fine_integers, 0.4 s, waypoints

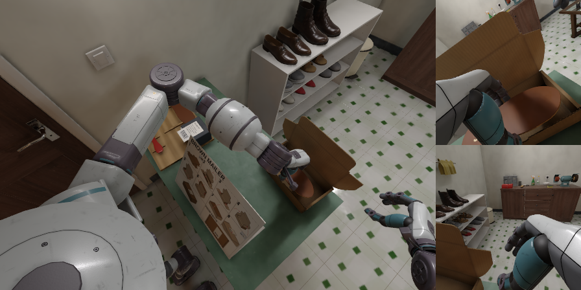R 778 -251 1029, 12 56 -82, 99 -9 8, 50, tips 21 23 153, 30 93 154, 6 93 154. L 700 17 935, 0 -1 -100, -100 9 0, 72, tips 21 -13 153, 30 -106 155, 6 -104 155. Base. Camera 306 -97 1735, 26 44 -86, 79 -61 -7
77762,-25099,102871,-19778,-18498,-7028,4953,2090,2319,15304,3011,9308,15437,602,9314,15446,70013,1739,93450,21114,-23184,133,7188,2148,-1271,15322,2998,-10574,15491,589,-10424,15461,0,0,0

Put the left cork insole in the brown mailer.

77787,-25093,102876,-19781,-18501,-7026,4942,2101,2296,15305,3004,9252,15433,604,9292,15381,73128,1529,88247,21111,-23182,130,5692,2236,-2687,15225,2984,-9509,15477,589,-9977,15418,10,-9,-2
